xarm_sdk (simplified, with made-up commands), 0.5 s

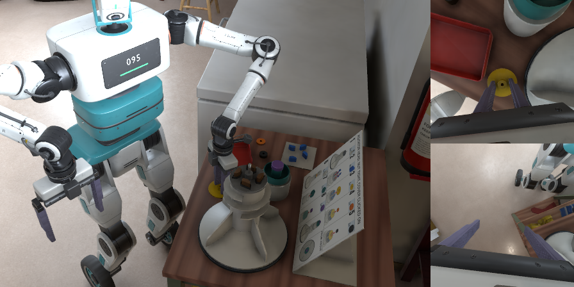R 357 -362 978, 0 0 -100, 0 100 0, 128. L 374 152 747, 0 0 -100, 95 -32 0, 38. Base. Camera 1111 -635 1881, -53 54 -66, 70 71 2
right.set_servo_cartesian([357.1, -362.3, 978.4, 180.0, 0.1, 179.9])
right.set_gripper_position(850)
left.set_servo_cartesian([374.0, 152.1, 747.5, 180.0, 0.2, 71.5])
left.set_gripper_position(254)
base.move(0.0, 0.0, 0.0)

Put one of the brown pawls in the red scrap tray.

left.set_servo_cartesian([374.2, 152.7, 769.9, 179.9, 0.2, 70.7])
left.set_gripper_position(234)
